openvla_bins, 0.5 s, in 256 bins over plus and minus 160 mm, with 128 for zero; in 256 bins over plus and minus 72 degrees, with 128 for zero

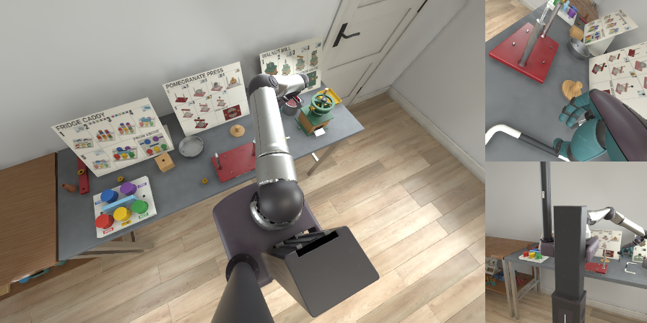R 161 -243 1001, 0 43 90, -97 22 -10, 26, tips 15 26 125, 24 68 125, 6 68 125, -10 40 66, -22 40 60. Base. Camera 905, 0 -43 -90

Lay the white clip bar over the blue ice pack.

127 128 128 128 128 128 71 128 128 128 128 128 128 128 128 128 128 128 128 128 128 128 127 113 128
